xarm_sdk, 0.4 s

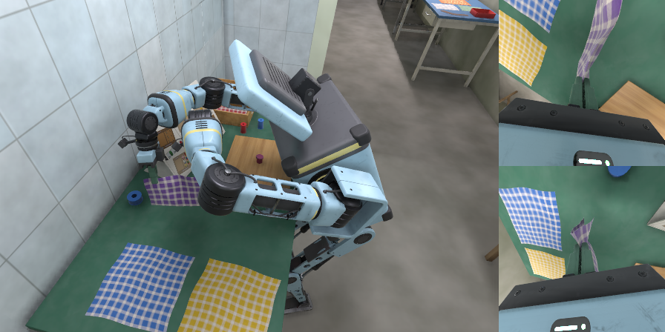R 607 -2 196, -2 26 -97, -6 -96 -26, 2. L 434 6 196, -1 25 -97, -4 -97 -25, 2. Base. Camera 394 718 912, -11 -72 -68, -99 13 3
right.set_servo_cartesian([607.2, -1.6, 196.2, -164.9, 2.0, -2.7])
right.set_gripper_position(15)
left.set_servo_cartesian([433.9, 6.3, 195.6, -165.4, 1.0, -2.0])
left.set_gripper_position(16)
base.move(0.0, 0.0, 0.0)

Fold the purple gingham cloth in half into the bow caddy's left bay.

right.set_servo_cartesian([596.4, 12.3, 214.9, -159.2, 1.0, 5.4])
right.set_gripper_position(0)
left.set_servo_cartesian([420.1, -4.9, 214.1, -159.7, 0.1, 6.3])
left.set_gripper_position(0)
